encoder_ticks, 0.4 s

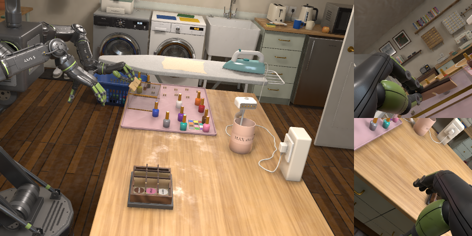R joints 141 86 -120 131 84 -73 39, 387 -313 1057, 0 0 -100, 99 15 0, 96, tips 15 -12 123, 21 106 124, 4 106 125, -13 107 122, -28 104 102. L joints 71 68 -104 130 -36 -64 111, 508 227 968, 79 -7 -60, -60 5 -80, 0, tips 15 -38 124, 23 -51 126, 6 -54 125, -10 -40 59, -21 -39 53. Torso joints 397. Base. Camera 644 -1650 1626, 6 91 -41, 99 -2 11
3652,3024,680,3539,2999,1212,2486,96,15,-12,123,21,106,124,4,106,125,-13,107,122,-28,104,102,2861,2823,860,3525,1635,1321,3315,0,15,-38,124,23,-51,126,6,-54,125,-10,-40,59,-21,-39,53,397,0,0,2048

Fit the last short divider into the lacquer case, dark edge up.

3652,3024,680,3539,2999,1212,2486,96,15,-12,123,21,106,124,4,106,125,-13,107,122,-28,104,102,2940,2845,890,3564,1843,1363,3204,0,17,-50,120,22,-48,123,6,-51,123,-10,-41,57,-21,-40,51,397,0,0,2048
